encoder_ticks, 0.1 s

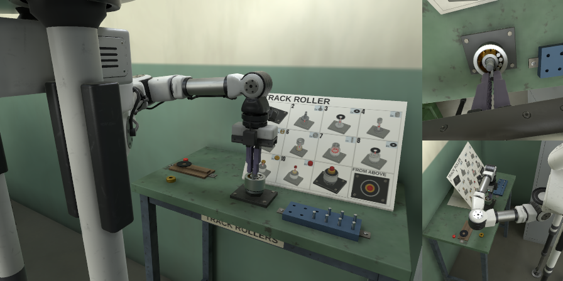R joints -38 95 81 127 81 94 87, 585 -164 94, 1 0 -100, 7 -100 0, 6. Torso joints 619. Base. Camera -85 -439 387, 82 50 -29, 52 -85 0
1612,3124,2970,3488,2972,3120,3038,6,619,0,0,2048

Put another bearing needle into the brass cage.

1611,3120,2978,3491,2982,3115,3038,0,619,0,0,2048
